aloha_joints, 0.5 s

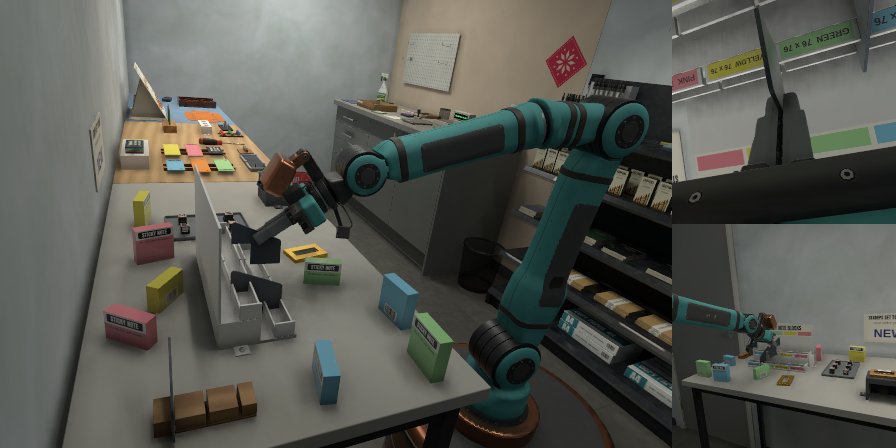R joints 4 -12 119 2 19 -2, 701 -41 121, 81 -4 -59, 6 100 1, 2. Base. Camera 832 675 453, -34 -86 -38, -94 32 11
[0.067, -0.208, 2.074, 0.036, 0.335, -0.036, 0.02, 0.000, 0.000, 0.000]

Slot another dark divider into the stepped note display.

[0.129, -0.172, 2.094, 0.530, 0.324, -0.618, 0.00, 0.000, 0.000, 0.000]
